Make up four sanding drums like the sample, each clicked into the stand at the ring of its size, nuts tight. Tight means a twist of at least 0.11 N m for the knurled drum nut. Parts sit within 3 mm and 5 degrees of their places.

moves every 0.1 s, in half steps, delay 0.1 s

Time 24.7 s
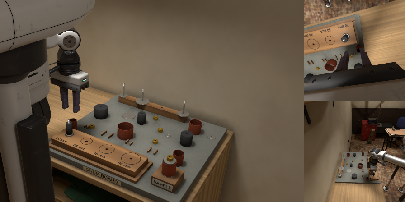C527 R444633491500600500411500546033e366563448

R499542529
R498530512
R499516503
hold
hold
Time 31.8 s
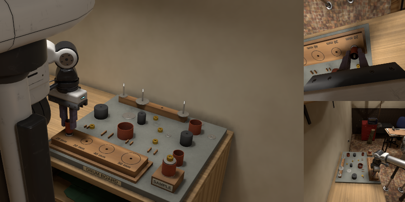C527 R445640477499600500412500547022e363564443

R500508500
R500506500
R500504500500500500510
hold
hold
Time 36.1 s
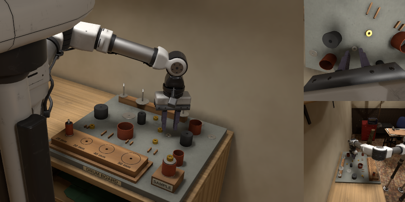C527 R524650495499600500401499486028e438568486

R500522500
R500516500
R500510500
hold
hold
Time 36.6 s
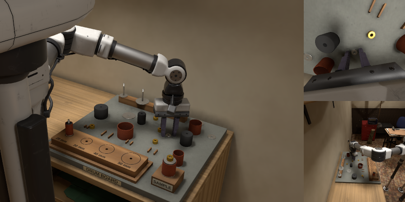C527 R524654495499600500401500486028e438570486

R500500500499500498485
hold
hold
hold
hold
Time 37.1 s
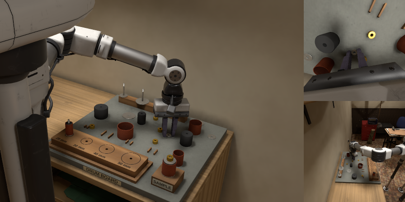C527 R524654495500600500401500486018e438571486

hold
R500488500500500500494
R500472500
R498452501
R491440499499502503500
R476442495499508503500
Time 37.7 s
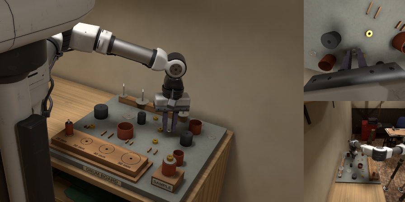C527 R523646495500600500401500486018e436566486

R457452490500516500500
R433466485500522500500
R413474480500522500500
R401482477498522501500e405474475
R394484475498522501500
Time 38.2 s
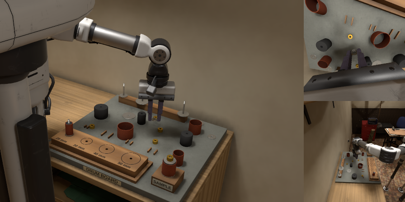C527 R508637492500600501400500501018e423561483

R390484475498522501500
R388484476500522500500
R390484475501522502500
R390486475499522503500
R390486475498522501500
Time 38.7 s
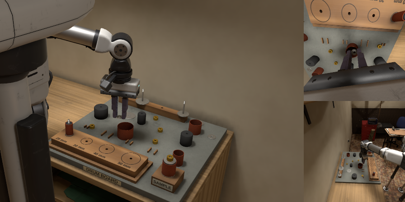C527 R477633484500600500403500523018e391555469

R390484477498522501500
R390484477500522500500
R397488476501522502500
R411494479499522503500
R428500483498520501500
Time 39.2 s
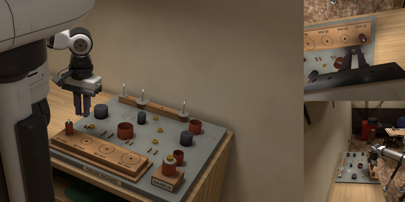C527 R451629478500600500409500542018e368556446

R455510491498512501500
R479516496
hold
R500504500
R500500500
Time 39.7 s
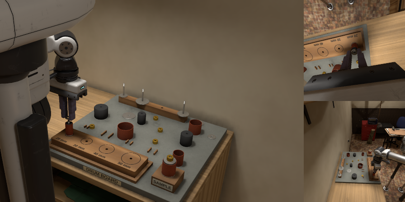C527 R444631477499600499412500547018e364558441

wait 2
R501502502
R501504502
R501508502
R500512500
R500512500
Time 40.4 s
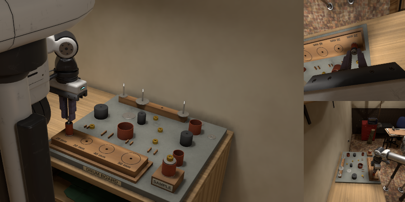C527 R445633477500600500411500547018e364559442

R500512500
R500512500
R500510500
R500506500
R500504500500500500510
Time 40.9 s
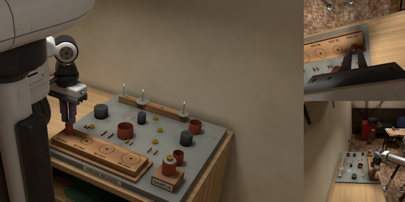C527 R444636477499600499411500547018e364560442

hold
hold
hold
hold
hold
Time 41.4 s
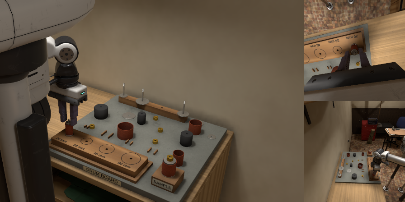C527 R444636477499600500411500546028e364560442

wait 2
R500498500
R500496500
R500492500
R500490500
R500486500
R500484500
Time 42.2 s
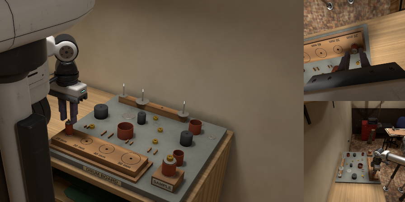C527 R445634477500600499411500546028e364559442

R501482502
R502484504500498500500
R502484506500486500500
R506486508502470499500
R507488510500462500500
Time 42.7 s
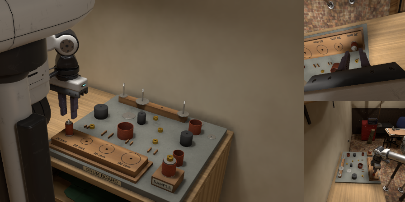C527 R445630478499600500409500541028e364557441

R509492511500460500500
R511494515500460500500
R510498519500460500500
R510500519500462500500e508512518
R512502519500462500500e505524522
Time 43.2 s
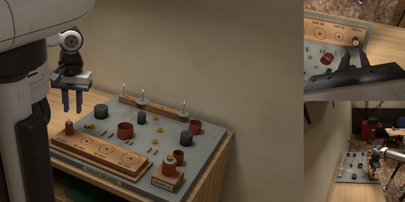C527 R448628482499600500400499503028e367554445

R514504522500460500500
R515506524500460500500
R515508526502460499500
R517508525502462499500
R516508528500462500500
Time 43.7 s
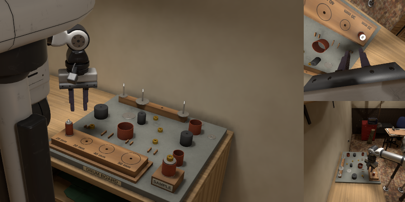C527 R451630488500600500405500468028e371556451

R518510527500462500500
R516512528500460500500
R515510526500460500500
R515510524500460500500
R513512521502462499500
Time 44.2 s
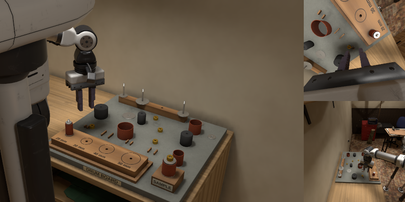C527 R455632494499600499420499440028e376555456

R512514519502462499500
R510514518500460500500
R510514513500460500500
R507514510500462500500
R506514508500462500500
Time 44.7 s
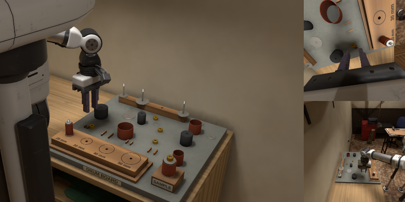C527 R458636499499600500449499414028e380555460

R505512507502462499500
R502512504502460499500
R501510502500460500500
R500508500500460500500
R500508500500462500500
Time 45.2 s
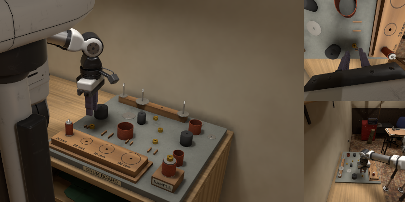C527 R458639500500600500482500402028e382555461

R500506500500462500500
R500502500500464500500e496510502
R500500500500476500500
hold
hold
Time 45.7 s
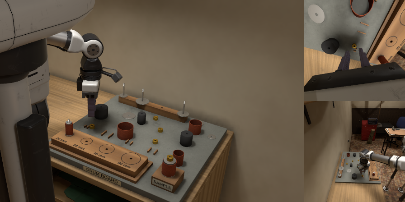C527 R458640500500600500506500400028e381555462

hold
R500512500
R500524500
R500540500
R501550502
R500548500
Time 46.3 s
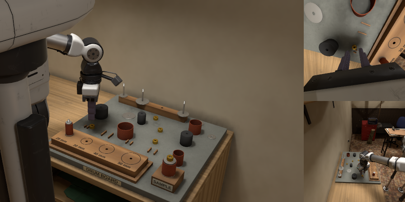C527 R458644500500600500506500400028e382558463

R500538500
R498526501
R498516501
R501508502
hold
